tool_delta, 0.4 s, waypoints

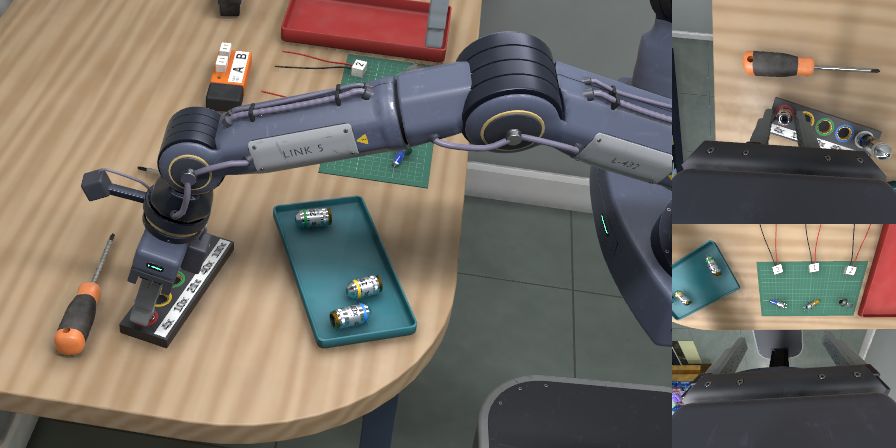R 173 718 1227, 0 100 0, 6 0 100, 110. L -152 903 876, -26 97 -2, 13 5 99, 32. Camera 944, 4 66 75, 100 -7 0

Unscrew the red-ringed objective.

R500501501 L500501500500500603500
